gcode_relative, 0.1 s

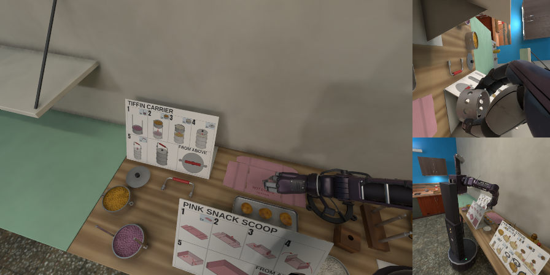R 389 -258 214, 59 19 -78, -11 98 16, 37, tips 13 16 104, 20 65 105, 5 65 105, -9 35 47, -18 35 43. Base. Camera 126 -8 817, 62 -5 -78, -8 -100 0

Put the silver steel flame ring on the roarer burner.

G91 G1 X-0.5 Y-0.3 Z0.1 A0.0 B0.0 C0.0 S21.7
M100 (base) -7.9 -23.0 0.0
